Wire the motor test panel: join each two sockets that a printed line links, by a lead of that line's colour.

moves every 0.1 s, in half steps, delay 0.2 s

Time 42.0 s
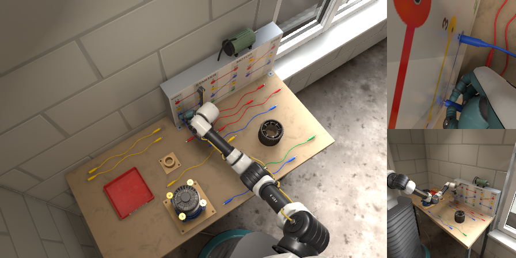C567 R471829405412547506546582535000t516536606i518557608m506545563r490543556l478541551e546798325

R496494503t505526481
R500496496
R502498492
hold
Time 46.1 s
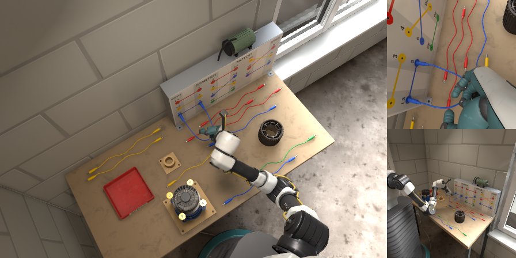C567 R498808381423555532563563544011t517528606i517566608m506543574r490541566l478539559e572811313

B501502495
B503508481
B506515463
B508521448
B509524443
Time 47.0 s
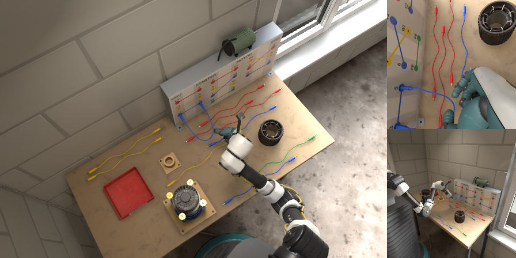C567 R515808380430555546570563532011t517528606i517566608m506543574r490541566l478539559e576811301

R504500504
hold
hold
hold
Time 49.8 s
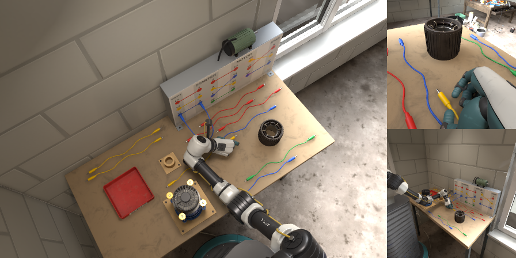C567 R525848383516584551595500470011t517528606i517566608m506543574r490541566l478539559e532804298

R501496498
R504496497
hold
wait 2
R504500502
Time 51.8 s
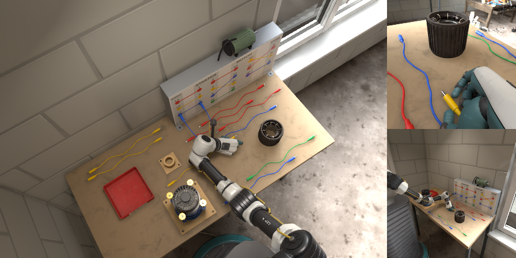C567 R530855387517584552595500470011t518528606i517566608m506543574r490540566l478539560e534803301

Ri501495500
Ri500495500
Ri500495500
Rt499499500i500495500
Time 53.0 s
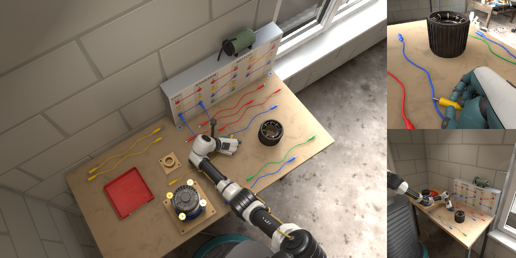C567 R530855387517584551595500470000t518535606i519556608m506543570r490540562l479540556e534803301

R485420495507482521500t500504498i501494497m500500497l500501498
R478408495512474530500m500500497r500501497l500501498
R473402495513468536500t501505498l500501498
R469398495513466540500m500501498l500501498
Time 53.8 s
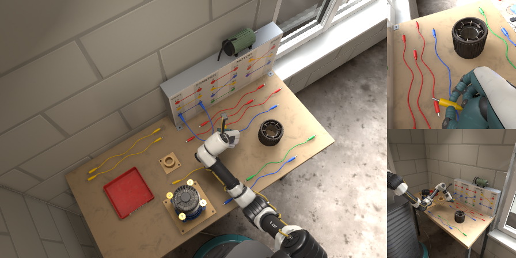C567 R519822386465573559591540505000t517535606i519556608m506544563r490541557l478542551e547812295

R457384496520456535500t501508496i501492495
R453384496524454528500t501509496i502491495m500501500
R450384497525452522500t501510495i502490494
R452390498525456517500t502511494i503489493
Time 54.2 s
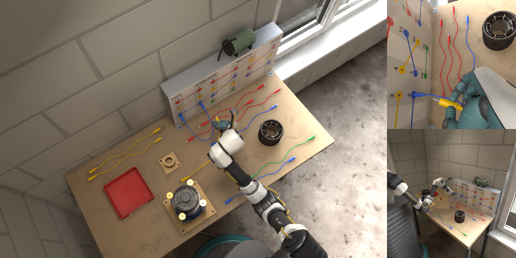C567 R510799386432553551572559536000t517535606i519556608m506545563r490543556l478542551e557811300

R461408498521462515500
R472434497514474512500
R483458498510484507500
Rt501509496i502491495
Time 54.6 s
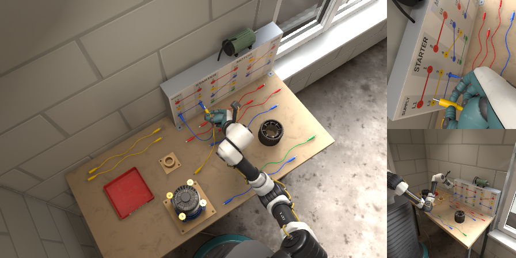C567 R500778385414537535551558563001t517535606i519556608m506545563r490543556l478542551e562806307

Rt501505498i501494497m500500499
R499496497
hold
hold
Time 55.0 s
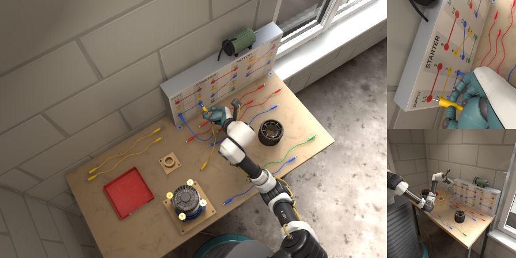C567 R499775385412534532547557567001t517535606i519556608m506545562r490543556l478542551e564804310

hold
B499495506
B497486518
R503498499 B495477530
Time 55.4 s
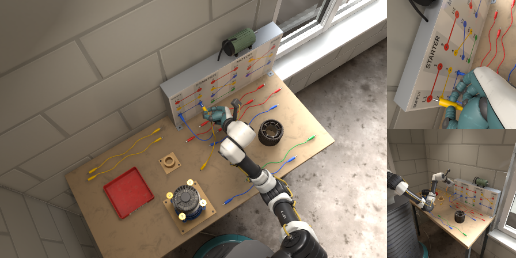C567 R499775385412534532547557567001t517535606i519556608m506545562r490543556l478542551e564804310

B494472535
B495475531
B497484520
B498492511
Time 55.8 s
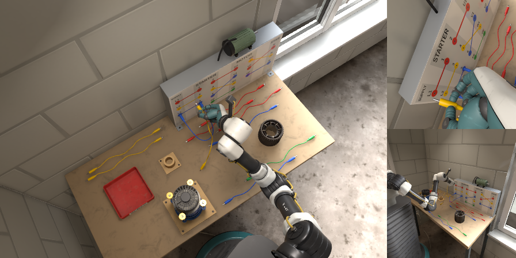C567 R494775387409534525541557571001t517535606i519556608m506545562r490543556l478542551e565804317

B497491513
B494483524
B492475533
B491474534
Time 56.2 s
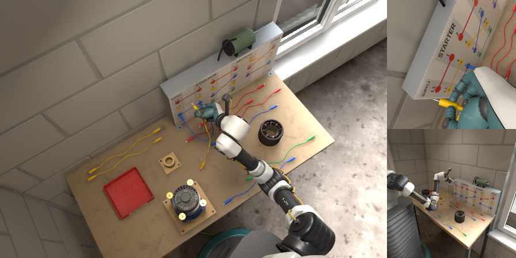C567 R489775386408534520537557573001t517535606i519556608m506545562r490543556l478542551e563804320

B493479526
B496489513
hold
hold
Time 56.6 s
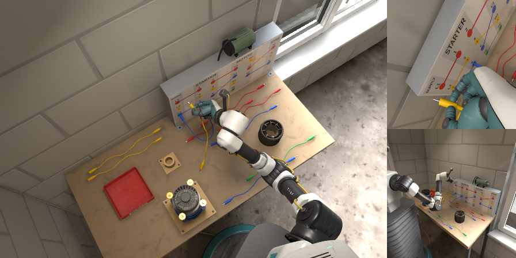C567 R487775389407533512531558576001t517535606i519556608m506545562r490543556l478542551e566804328

hold
hold
hold
hold
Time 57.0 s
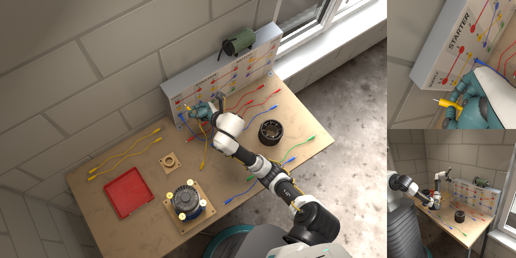C567 R484775386407534512531557576001t517535606i519556608m506545562r490543556l478542551e564804327

hold
hold
hold
hold
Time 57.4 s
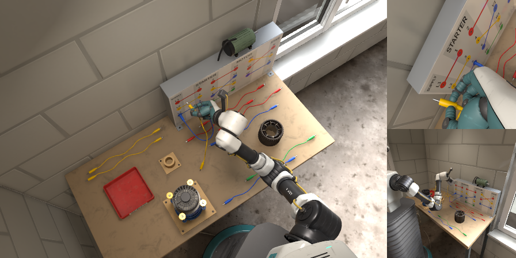C567 R486775388407534512531557576001t517535606i519556608m506545562r490543556l478542551e566804328

hold
R500492487499496502500
R496484471496490503500
R492470445496480504500
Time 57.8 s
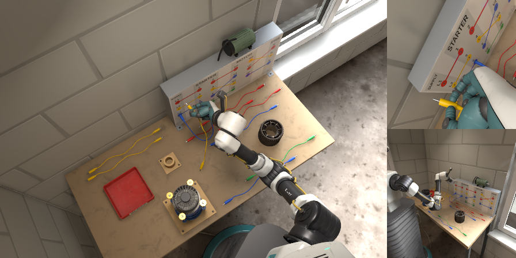C567 R485775387407534512531557576001t517535606i519556608m506545562r490543556l478542551e565804328

R487462424492470507500
R489464419490466506500
R496476428487470504500t501506497i501493496m500500501
R511502461481480497500t501507497i502492495
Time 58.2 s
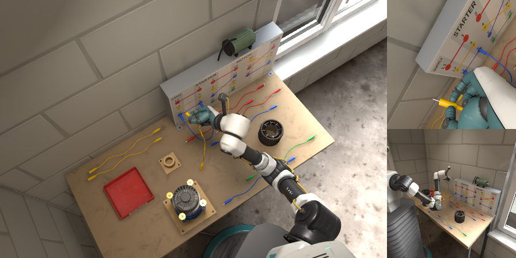C567 R483769375405530496516562577001t517535606i519556608m506545562r490543556l478542551e567803330

R525530499479492489500t501508496i502491494
R542558537478502482500t501510496i502490494
R550576556477510479500t501508496i501491495
R552584566478516478500t501505498i501494497m500500499
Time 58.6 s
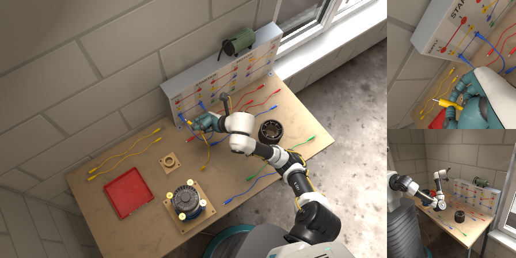C567 R486772370407532482511571570001t517535606i519556608m506545563r490543556l478542551e579797337

R546584568479520480500
R538586571479522483500
R530586573483524485500
R524584573484526487500i501494496m500500501
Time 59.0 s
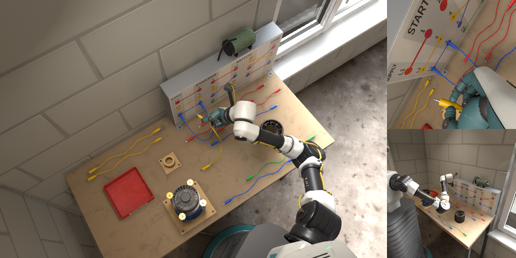C567 R497790384410542486528578556001t517535606i519556608m506545562r490543556l478542551e594789341

R520580572486526488500t501507497i501493496
R511566568488522492500t502508496i502492495
R498552562492516494500t502509495i502490494
R487530552495508497500t502510495
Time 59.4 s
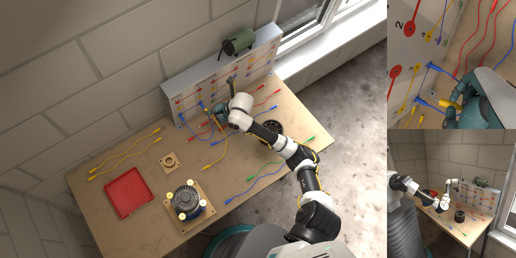C567 R502808400413549496543581540001t517535606i519556608m506545563r490543556l478542551e590793339

R479516541496502498500t501511495i502488493
R481504529
R487502513500500500500
R496498504t502510495i500490494
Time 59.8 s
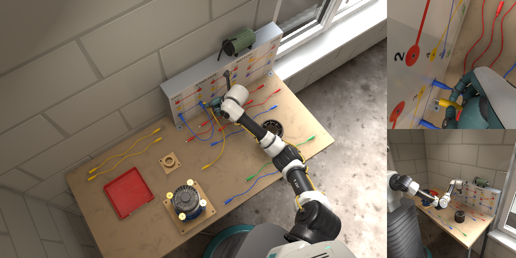C567 R499815411413550498546582535001t517535606i520555608m506545563r490543556l478542551e577794340

Rt503506497i499494496m500500499
Rt502505497i498495496
Ri499495497
hold
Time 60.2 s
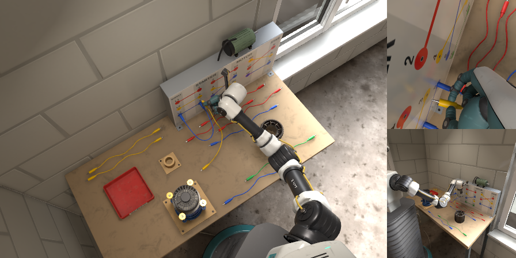C567 R498815412413550498546582535001t517535606i520555608m506545562r490543556l478542551e574794340

hold
hold
hold
R501494498496506498500
R501492498495512497500
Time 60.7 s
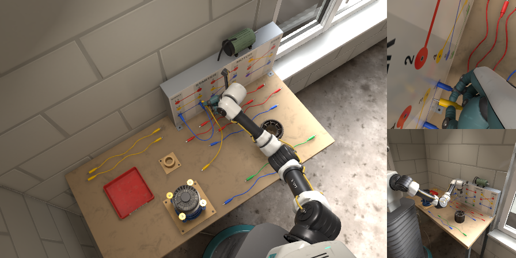C567 R498815412413550498546582535001t517535606i519556608m506545562r490543556l478542551e574794340

R498490499495514497500
R496492503496512498500
R497494505496506498500
R496496507
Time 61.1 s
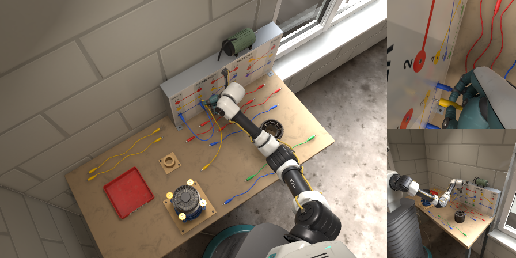C567 R498814413414551503550582528001t517535606i519556608m506545562r490543556l478542551e572794340

R495494506
R495496506
R496496504
R496496503
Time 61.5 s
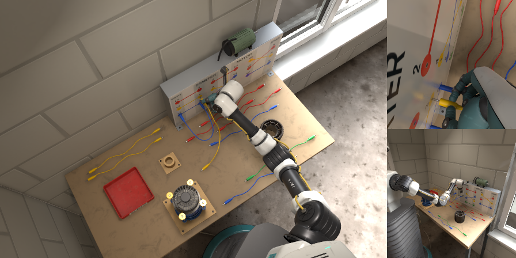C567 R497814415415552503551582526001t517535606i519556608m506545562r490543556l478542551e568792340

hold
Rt502506498i501493496m500500501
Rt502507497i501492495
Rt502509496i501491495
Rt503510495i502490494
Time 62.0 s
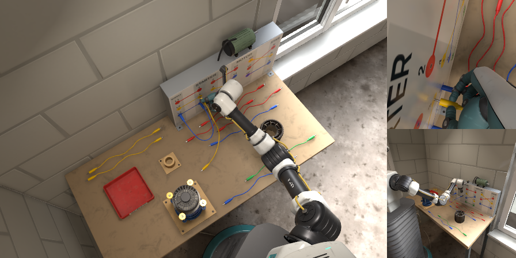C567 R496814415415552503551582526001t517535606i519556608m506545562r490543556l478542551e567792340

R498496499t504517490i504484489m500499501r500500501l500500501
R496496503t505525483i506477481
R494496508t505527481i506475479
R492496512m500501499r500500499l501500499
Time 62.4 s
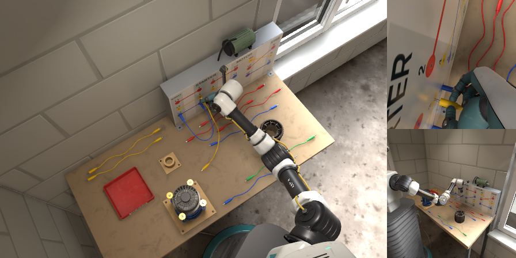C567 R496814415415552503551582526000t517535606i519556608m506545563r490543556l478542551e567792340

R490496515i507474478
R490494515t505527481
R489494517
R487494518
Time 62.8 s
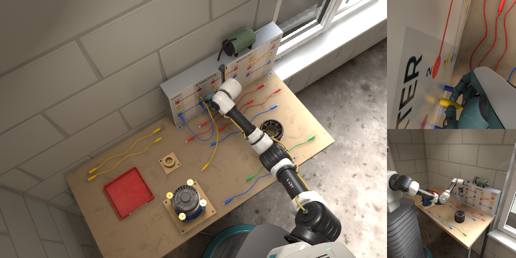C567 R495814417415552503551582526000t517536605i518556608m506545563r490543556l478542551e564791341

R488494514
hold
R493496510
R496498504
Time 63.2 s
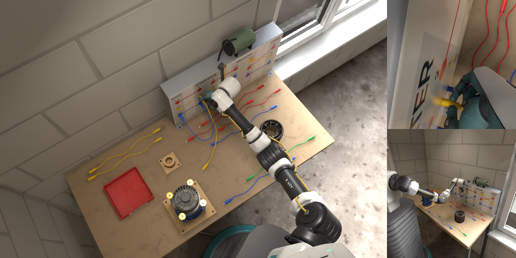C567 R495814418415552503551582526000t515537605i518557609m506545563r490543556l479542551e561789341

R497498501
hold
hold
R497498501t505521486i505478484
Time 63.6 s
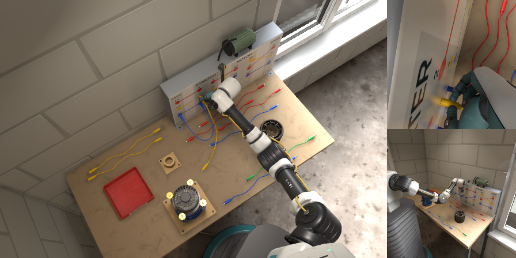C567 R495814418415552504551582526000t515536606i518556609m506545563r490543556l479542551e562790341

Rt502508496i502491496
R498498499t500499500i500501500
R499498497t500497500i499503500
Rt500495501i499505500
Rt501491500i499510499m500499505r500500503l500498504
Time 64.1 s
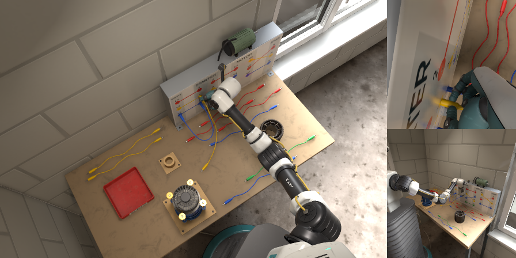C567 R495814418415552504551582527001t515535606i519557609m506545563r490543556l479542551e563790341

Rt501492501i499507499m500498507r500499504l500499503
Rt502498500m500498507r500498507l500498506
Rm500500506r500499504
Ri500499500m500500504r500501503l500500503
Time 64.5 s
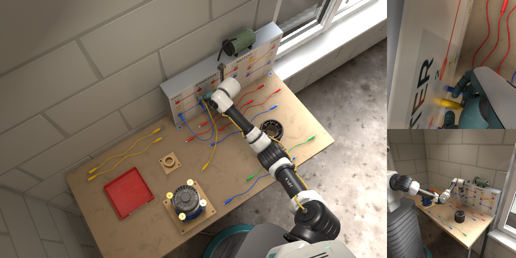C567 R494814418415552503551582526014t516526606i517566608m506544568r490542559l478540554e563790341

Rm500500503r500500502l501500502
R504494497
hold
Rr500499501l500500501
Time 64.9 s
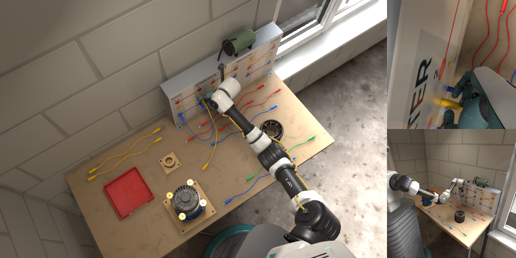C567 R495814418415552503551582526011t517528606i517566608m506543574r490541564l479539558e563790341

hold
Rr500499501
hold
R503494495
R509492491
R520488488
R533482483
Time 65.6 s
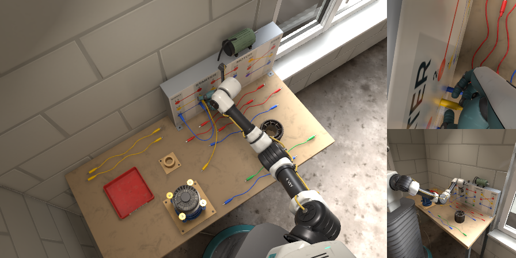C567 R495814418415552503551582526011t517528606i517566608m506543574r490540566l479539559e564790341

R544476475
R549470464500496500500
R548466453501492498500
R543464441504484496500
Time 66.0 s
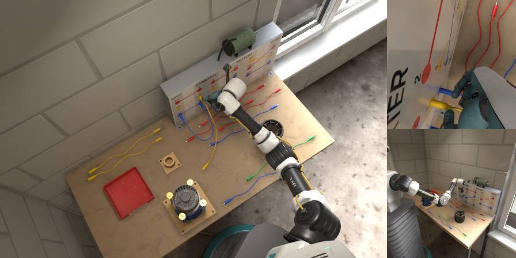C567 R501811415415552504551582526011t517528606i517566608m506543574r490540566l479539559e573791342

R529466434510476494500
R513468435514466494500
R498474441521458495500
R485480450524452496500
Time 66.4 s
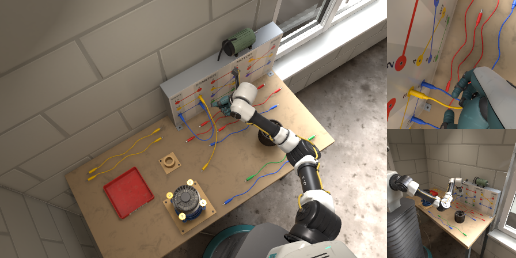C567 R510805404416554498550579534011t517528606i517566608m506543574r490540566l479539559e592788343

R480488456528448498500
R480494459530448499500
R483500458530450497500
R486504457530452499500
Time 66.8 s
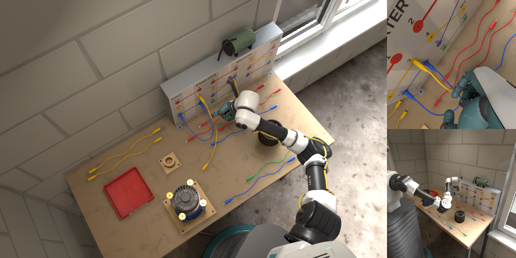C567 R508802393421558481537570561011t517528606i517566608m506543574r490540566l479539559e599785343

R488508458531450500500
R489510459531450500500
R490516457531452500500
R491520460530454502500
